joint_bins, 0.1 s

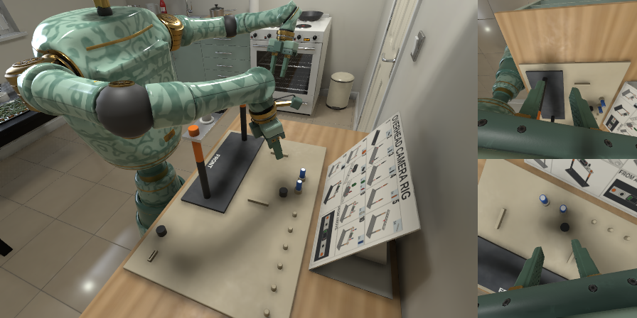R joints 98 16 -102 83 -116 78 8, 539 -13 196, 22 17 -96, 63 -78 1, 44. L joints 69 72 -54 92 147 -126 139, 424 406 255, -9 -33 -94, 96 -28 1, 40. Torso joints 399. Base. Camera 677 -558 632, -33 69 -64, 92 38 -5

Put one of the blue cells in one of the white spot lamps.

117 125 130 114 127 112 121 103 128 128 128 128 128 128 128 93 128 128 128 128
